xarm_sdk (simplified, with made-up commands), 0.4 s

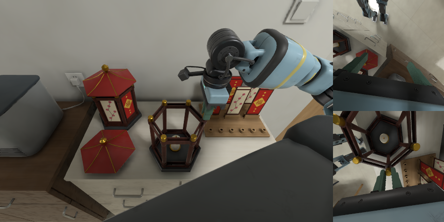R 361 -275 232, 0 0 -100, 92 -38 0, 16. L 270 226 371, 0 0 -100, 0 100 0, 110. Base. Head -23 46. Camera 109 -31 578, 64 -27 -72, -39 -92 0
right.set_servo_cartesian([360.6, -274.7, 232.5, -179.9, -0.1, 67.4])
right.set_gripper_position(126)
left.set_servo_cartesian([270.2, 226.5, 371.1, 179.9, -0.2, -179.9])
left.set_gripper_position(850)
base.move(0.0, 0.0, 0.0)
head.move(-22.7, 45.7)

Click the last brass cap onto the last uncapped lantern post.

right.set_servo_cartesian([361.8, -273.5, 230.8, -180.1, -0.4, 67.4])
right.set_gripper_position(3)
left.set_servo_cartesian([269.6, 226.2, 371.8, 179.9, -0.1, -179.9])
base.move(-0.1, -0.1, 0.0)
head.move(-22.6, 45.7)
